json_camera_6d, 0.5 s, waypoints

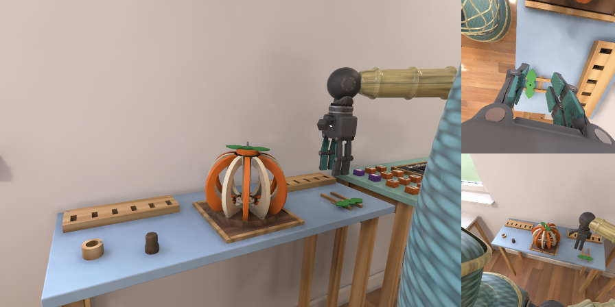R 298 37 809, -3 97 23, -32 -23 92, 44. Camera 348, 3 -97 -24
{"arm": {"position": [0.298, 0.037, 0.809], "rotation": [-0.948, 0.046, -0.314, -0.316, -0.228, 0.921], "gripper": 0.044}}

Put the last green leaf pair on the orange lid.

{"arm": {"position": [0.361, 0.111, 0.842], "rotation": [-0.887, 0.091, -0.452, -0.461, -0.215, 0.861], "gripper": 0.044}}
